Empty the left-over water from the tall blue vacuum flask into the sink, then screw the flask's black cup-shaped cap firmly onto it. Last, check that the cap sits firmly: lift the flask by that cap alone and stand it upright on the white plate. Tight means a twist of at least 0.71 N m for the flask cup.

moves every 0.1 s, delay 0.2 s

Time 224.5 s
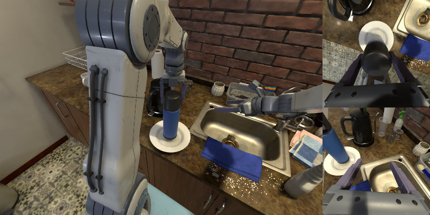C541 R574606376454557569583501555080e579526278 L515599370500600500599500489073e490512305

L500506500
L500506500
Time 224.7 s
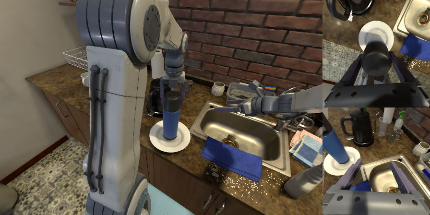C541 R574606376454557569583501555080e579526278 L515600370500600500599500489073e490512305

L500505500
L500505500
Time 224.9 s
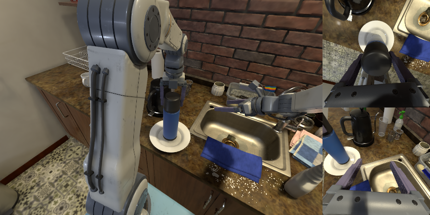C541 R574606376454557569583501555080e579526278 L515601370500600500599500489073e490512306

L500505500
L500505500
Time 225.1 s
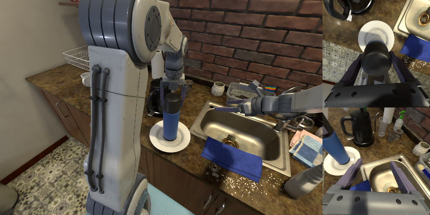C541 R574606376454557569583501555080e579526278 L515602370500600500599500489073e490512306

L500499500
hold
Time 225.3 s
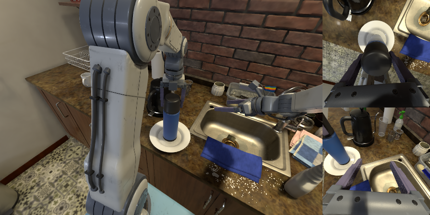C541 R574606376454557569583501555080e579526278 L515602370500600500599500489073e490513306

hold
hold
